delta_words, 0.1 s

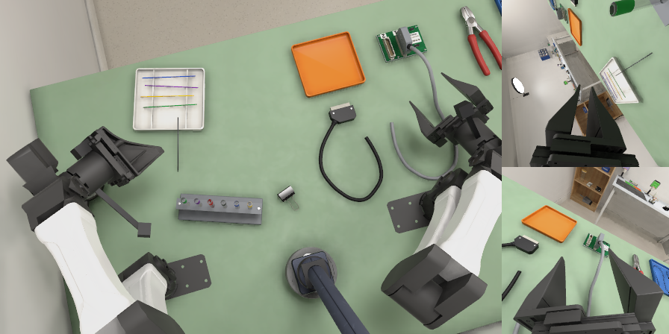R 350 815 330, -41 39 83, 66 -50 56, 75. L -176 777 194, 59 40 70, -56 83 0, 18. Camera 934, 0 98 21, 100 0 0

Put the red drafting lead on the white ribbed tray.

L right 20 up 5 near 15 tipaway 9 cw 13 tipleft 9
